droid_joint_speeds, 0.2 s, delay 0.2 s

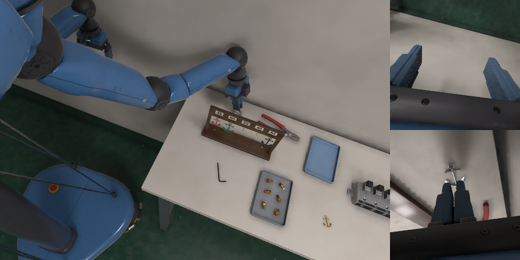R joints 37 34 60 -16 -88 71, 498 -609 45, -10 -28 -96, 95 -32 0, 7. L joints -29 21 87 0 -108 29, 499 -18 73, 0 0 -100, 0 100 0, 94. Torso joints 695. Base. Camera -180 -559 898, 51 8 -85, 30 -95 10

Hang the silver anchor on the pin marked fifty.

[0.02, 0.02, -0.09, 0.00, 0.08, -0.05, 0.91, 0.00, 0.00, 0.00, 0.00, 0.00, 0.00, 0.00, 0.000, 0.000, 0.000, 0.00]
